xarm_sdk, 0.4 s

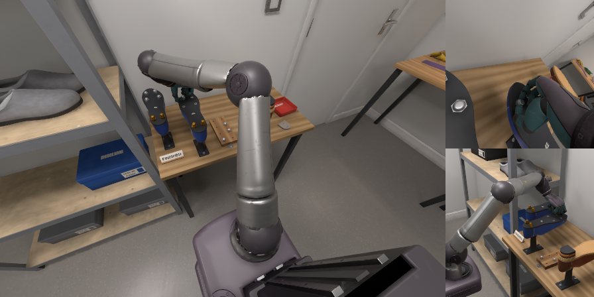R 657 30 169, 0 1 -100, 52 -86 0, 5, tips 17 32 106, 18 60 107, 6 45 62, -10 43 56, -22 42 51. Base. Camera 11 124 626, 56 -25 -79, -40 -91 0
arm.set_servo_cartesian([657.5, 29.7, 168.7, -179.8, -0.4, 31.1])
arm.set_gripper_position(46)
arm.move_thumb(17.0, 32.5, 106.1)
arm.move_index(18.3, 60.4, 107.5)
arm.move_middle(6.3, 45.1, 62.2)
arm.move_ring(-9.7, 43.1, 55.9)
arm.move_little(-22.1, 42.3, 50.8)
base.move(0.0, 0.0, 0.0)

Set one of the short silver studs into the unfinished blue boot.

arm.set_servo_cartesian([656.0, 29.5, 172.9, -180.1, -0.1, 25.6])
arm.set_gripper_position(0)
arm.move_thumb(17.5, 39.9, 102.7)
arm.move_index(20.0, 50.8, 102.7)
arm.move_middle(6.4, 44.3, 62.7)
arm.move_ring(-9.9, 42.5, 55.7)
arm.move_little(-21.4, 41.5, 51.5)
base.move(0.0, -0.1, 0.0)
